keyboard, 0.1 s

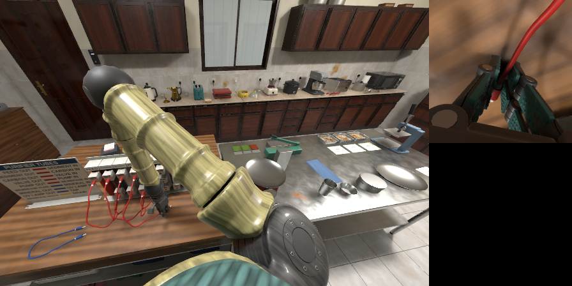R -296 821 439, 1 100 1, -83 0 56, 13. Base. Head -54 36. Camera 844, 0 59 80, 100 0 0

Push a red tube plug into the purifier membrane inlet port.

> d1 r7 w2 i2 q5 l1 x13
